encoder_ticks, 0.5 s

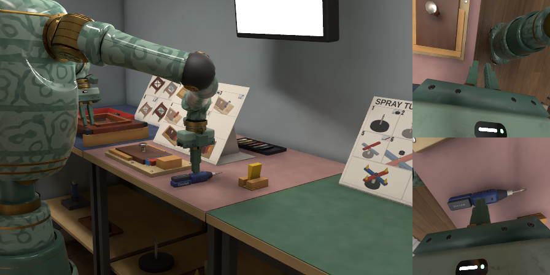R joints 67 65 -91 106 94 -82 -3, 399 -347 48, -1 0 -100, 95 -32 -1, 0. L joints 74 49 -87 117 109 -80 -21, 374 129 135, -11 -36 -93, -95 32 -2, 15. Torso joints 366. Base. Camera -733 -1250 486, 77 59 -23, 61 -79 1
2813,2790,1018,3253,3118,1120,2010,0,2893,2609,1055,3380,3285,1143,1804,15,366,0,0,2048

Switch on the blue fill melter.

2815,2780,1022,3228,3127,1119,1993,0,2893,2608,1055,3379,3285,1142,1804,15,366,0,0,2048
